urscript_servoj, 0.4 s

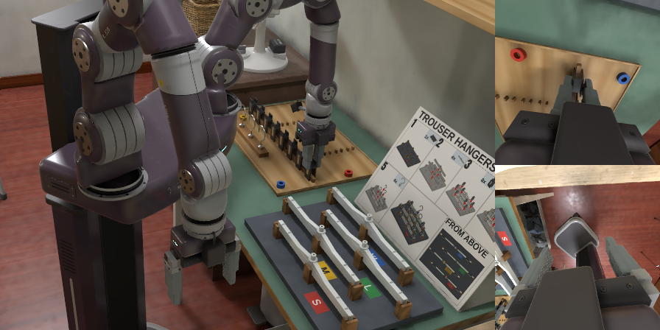R joints 20 5 26 125 0 24 11, 310 -278 211, 0 0 -100, -52 -85 0, 94. L joints 52 27 45 103 2 5 -93, 242 420 60, 0 0 -100, -63 -78 0, 22. Torso joints 767. Base. Camera 693 -936 931, -36 76 -53, 89 46 6
servoj([0.3454, 0.0821, 0.4487, 2.1884, 0.0038, 0.4263, 0.2007]) # right
rq_move(0) # right
servoj([0.9073, 0.4645, 0.7790, 1.8043, 0.0298, 0.0900, -1.6187]) # left
rq_move(196) # left
set_torso([0.767])
set_base([0.000, 0.000, 0.0000])

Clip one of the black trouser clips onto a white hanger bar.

servoj([0.3465, 0.0820, 0.4490, 2.1886, 0.0044, 0.4257, 0.1990]) # right
servoj([0.9093, 0.4337, 0.7716, 1.8277, 0.0265, 0.1019, -1.6173]) # left
rq_move(254) # left
set_base([0.000, 0.000, -0.0001])
